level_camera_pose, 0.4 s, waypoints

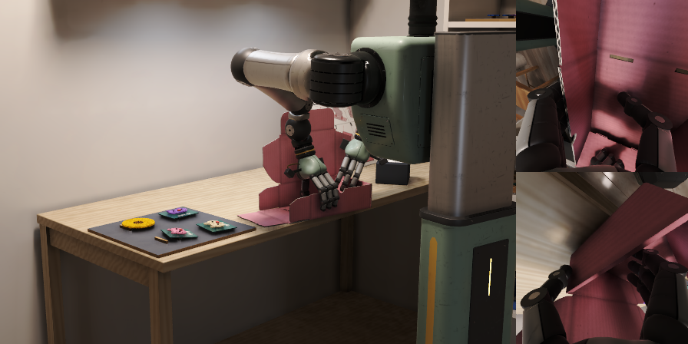R 263 505 2180, -39 92 -6, -11 -11 -99, 85, tips 0 -56 144, 23 49 146, 0 47 146, -23 47 147. L 179 532 2032, 28 94 -19, -56 32 76, 48, tips 0 33 144, 23 -33 146, 0 -33 146, -23 -33 147. Base. Camera 563, 0 21 98, 100 1 0
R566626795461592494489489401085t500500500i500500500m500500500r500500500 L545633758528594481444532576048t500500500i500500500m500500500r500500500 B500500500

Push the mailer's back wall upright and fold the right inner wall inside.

R566628794483599498473493404076t500502501m500492500r500492500 L544635758529594480443534575065t500520502i500501500m500503499r500510497
